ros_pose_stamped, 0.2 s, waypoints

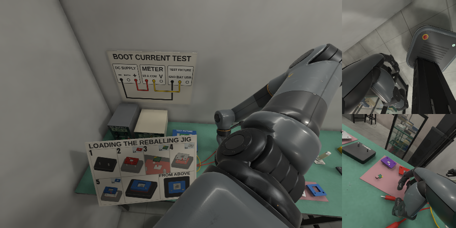R 147 -488 817, -9 -14 -99, -67 74 -4, 10, tips 18 27 107, 25 63 108, 6 44 74, -13 41 66. L 102 225 724, -65 -65 -39, 0 -52 85, 29, tips 17 -15 108, 27 -77 109, 6 -44 75, -13 -40 67. Base. Head -43 45. Camera 109 -55 1447, 52 -49 -70, -68 -73 0
right_pose: {position: {x: 0.1469, y: -0.4876, z: 0.8173}, orientation: {x: 0.356, y: -0.931, z: 0.048, w: 0.068}}
right_gripper: {position: 0.0100}
right_thumb: {thumb_x: 0.0175, thumb_y: 0.0271, thumb_z: 0.1067}
right_index: {index_x: 0.0255, index_y: 0.0631, index_z: 0.1078}
right_middle: {middle_x: 0.0056, middle_y: 0.0441, middle_z: 0.0742}
right_ring: {ring_x: -0.0132, ring_y: 0.0407, ring_z: 0.0661}
left_pose: {position: {x: 0.1017, y: 0.2255, z: 0.7241}, orientation: {x: 0.817, y: -0.170, z: -0.306, w: 0.458}}
left_gripper: {position: 0.0286}
left_thumb: {thumb_x: 0.0174, thumb_y: -0.0152, thumb_z: 0.1083}
left_index: {index_x: 0.0267, index_y: -0.0770, index_z: 0.1094}
left_middle: {middle_x: 0.0056, middle_y: -0.0436, middle_z: 0.0749}
left_ring: {ring_x: -0.0131, ring_y: -0.0404, ring_z: 0.0666}
base: {forward: 0.0000, left: 0.0000, turn_left: 0.000}
head: {pan: -0.749, tilt: 0.777}

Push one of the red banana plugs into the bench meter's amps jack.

right_pose: {position: {x: 0.1422, y: -0.4899, z: 0.7869}, orientation: {x: 0.356, y: -0.931, z: 0.029, w: 0.077}}
right_gripper: {position: 0.0113}
right_thumb: {thumb_x: 0.0175, thumb_y: 0.0271, thumb_z: 0.1077}
right_index: {index_x: 0.0255, index_y: 0.0661, index_z: 0.1088}
right_middle: {middle_x: 0.0056, middle_y: 0.0441, middle_z: 0.0752}
right_ring: {ring_x: -0.0132, ring_y: 0.0407, ring_z: 0.0671}
left_pose: {position: {x: 0.1020, y: 0.2256, z: 0.7239}, orientation: {x: 0.819, y: -0.170, z: -0.304, w: 0.456}}
left_gripper: {position: 0.0290}
left_thumb: {thumb_x: 0.0175, thumb_y: -0.0158, thumb_z: 0.1084}
left_index: {index_x: 0.0267, index_y: -0.0773, index_z: 0.1092}
left_middle: {middle_x: 0.0056, middle_y: -0.0439, middle_z: 0.0745}
left_ring: {ring_x: -0.0130, ring_y: -0.0399, ring_z: 0.0664}
base: {forward: 0.0001, left: 0.0000, turn_left: -0.001}
head: {pan: -0.747, tilt: 0.777}
